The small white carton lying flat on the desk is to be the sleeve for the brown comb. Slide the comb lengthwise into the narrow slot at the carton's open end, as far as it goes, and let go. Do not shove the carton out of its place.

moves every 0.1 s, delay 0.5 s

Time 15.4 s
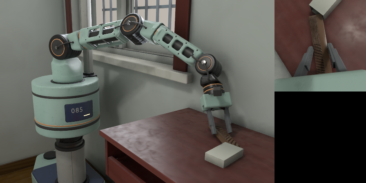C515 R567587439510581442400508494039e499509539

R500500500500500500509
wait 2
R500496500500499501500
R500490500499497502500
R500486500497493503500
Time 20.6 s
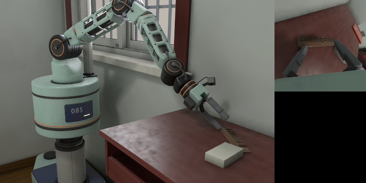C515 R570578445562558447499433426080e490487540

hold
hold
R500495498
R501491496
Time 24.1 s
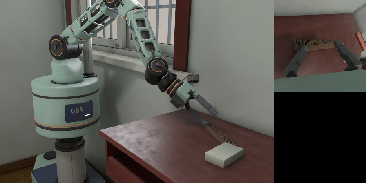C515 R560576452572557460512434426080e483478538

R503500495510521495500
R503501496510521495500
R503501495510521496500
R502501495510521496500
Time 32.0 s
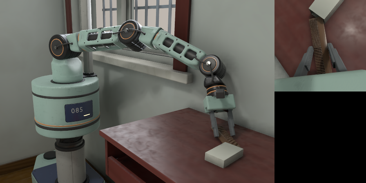C515 R568587436507582444400507498039e497515533

R501489500496491501500
R501487500494486501500
R502489499492482502532
R502490500491479502500
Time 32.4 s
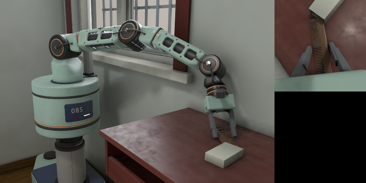C515 R568587436507582444400507498048e497515533

R503491501490478503500
R503491502490478502500
R502491502490478502500
R502492502490478502500
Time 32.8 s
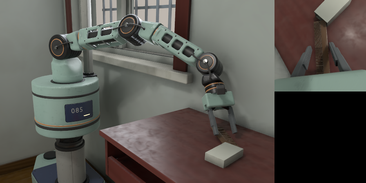C515 R568584436513579440401506486048e497509535

R501492502490478502500
R501493503490478502500
R500493504490478503500
R501493505490477503500
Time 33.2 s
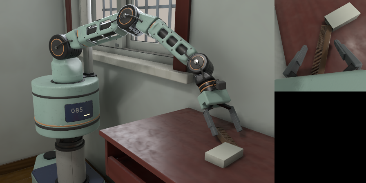C515 R569581436529572437409499458080e495498538

R501494505491477502500
R500494504491478502500
R500494505491478502500
R501494506490478502500
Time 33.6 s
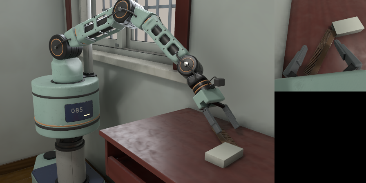C515 R570579436542566438422491438080e491492536

R500495506490478502500
R500496506490478502500
R500496507490478502500e468501469
R499496507491477502500e465504468
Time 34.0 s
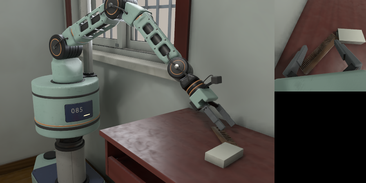C515 R570577438556561443441481421080e484487530

R498496508491477502500e462508465
R498496508491478502500e461511466
R497496507490479502500e470510474
R498497508490479502500e483507485
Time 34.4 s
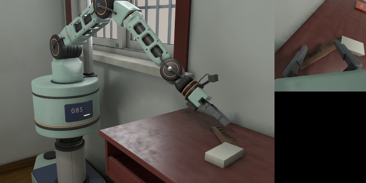C515 R570575440568556453464469412080e474485521

R497498509490478502500
R497499510490477503500
R496500509490477503500
R496500510490477503500
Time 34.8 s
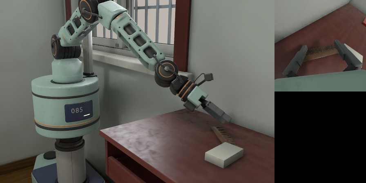C515 R570574443578553468492457410080e460488508

R496501510491478502500
R495502510491478502500
R496502510490478502500
R496503510490478503500
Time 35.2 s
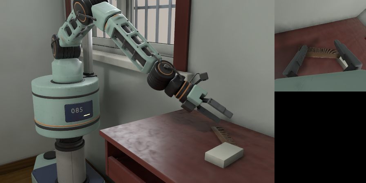C515 R569573445583553480513448416080e458488506

R497504509490479502500
R497506507492481502500
R498507505494485501500
R500507503496491501500
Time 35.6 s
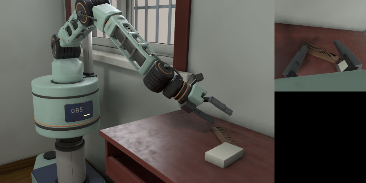C515 R568574449584554497536439429080e460490506

R501507502
hold
hold
hold
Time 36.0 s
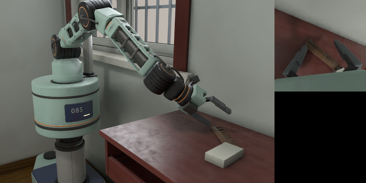C515 R567576452581557512554433449080e462495505

R504500500
R507500500
R508500500500501500500
R507500500500503500500
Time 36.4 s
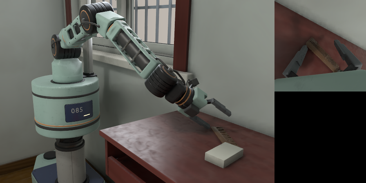C515 R567578452581557514556433452080e463497505

R506500500500504500500
R507500499500506500500
R507500499500507500500
R508500498500507500500
R508500498500507500500
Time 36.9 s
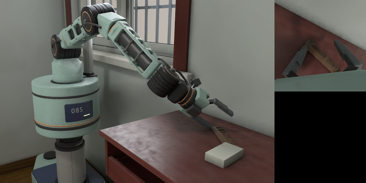C515 R569578452581557514556433452080e464498505

R508500498500507500500
R508500498500508500500
R509500498500507500500
R509500497500507499500e500499502
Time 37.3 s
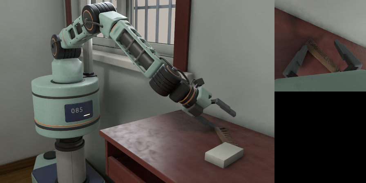C515 R571578452581558509553433448080e465497507

R508500496499507499500
R507500496499508500500
R507500497499507500500
R506500498500506500500
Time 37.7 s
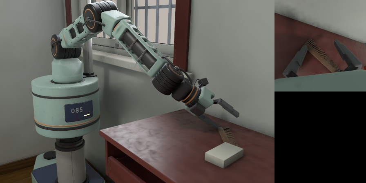C515 R574578451582558502548433443080e467496508

R504500498500504500500
R503500498500503500500
hold
hold
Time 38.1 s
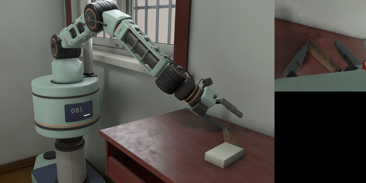C515 R577578450582557494543433440080e467496509

hold
R502500500500501500500
R503500499500502500500
R505500498500504500500
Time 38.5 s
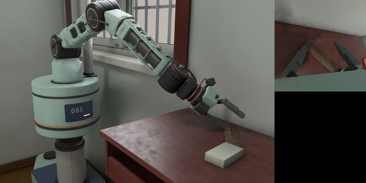C515 R578578449581558490540433437080e469495510

R505500497500505500500
R505500497500505500500
R506500496499506500500
R507500496499507499500
R508500496500508499500
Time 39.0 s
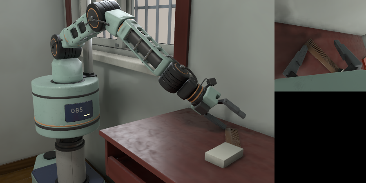C515 R579578449581558489539433436080e469495510

R508500495500509500500
R509500494500509500500
R510500493500510500500
R509500492500510500500
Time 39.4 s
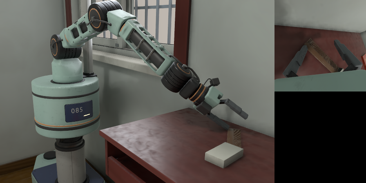C515 R581578447580558483534433434080e471495511

R510500492499511500500
R510500492499511500500
R509501491500511500500
R509501490500511500500
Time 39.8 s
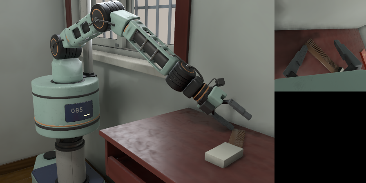C515 R583578446578558476528433431080e473496513

R508501490499511500500
R508501490499511500500
R508501489499511500500
R508501490499510500500
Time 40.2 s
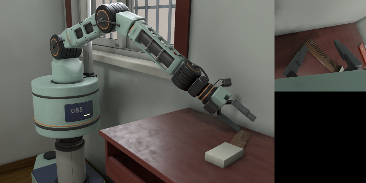C515 R586578443574558466519433428079e477497516

R508501489499510500500
R507500490499510500500
R506500493499508500500
R505500496
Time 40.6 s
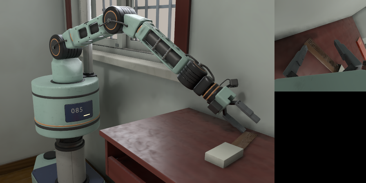C515 R588578440569558457510433426079e483499521

R503500497500503500500
hold
hold
hold
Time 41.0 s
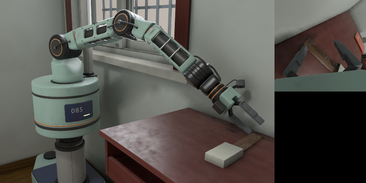C515 R591578437563558448501433426079e494506531

hold
R502500504
R504500508
R507500512
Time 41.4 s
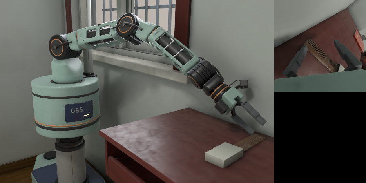C515 R592578436562558447499433426079e495508533

R510500511
R511500505
R512500499500499499500
R511500494
R508500490
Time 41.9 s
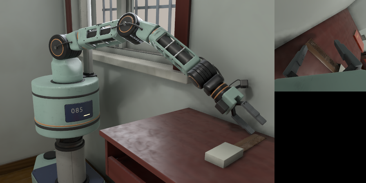C515 R592578437562558447498433426080e496508534

R503500489499500500500
R497500490
R492500489
R488500488
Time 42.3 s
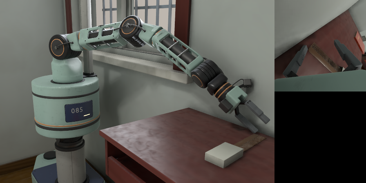C515 R597578439563558447499433426080e498512536

R486500487
R485500487
R487500489
R489500491
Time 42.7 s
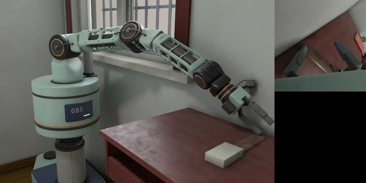C515 R597578436563557447499433426080e498516534

R492500494
hold
hold
hold
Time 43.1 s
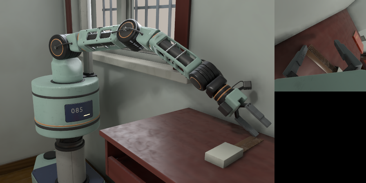C515 R593578432563557447499433426080e496514531

hold
R495500496
R491500492
R487500488
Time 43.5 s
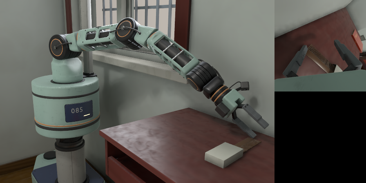C515 R590578430563557447499433426080e494513530

R486500487
R486500489
R486500489
R489500491
R493500494
hold
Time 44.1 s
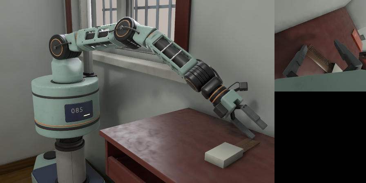C515 R588578427563557447498433426080e492512527

hold
hold
hold
R499500499
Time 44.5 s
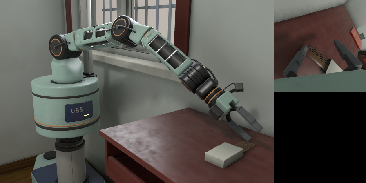C515 R584578424563557447498433426080e490510525

hold
hold
R499500499
hold
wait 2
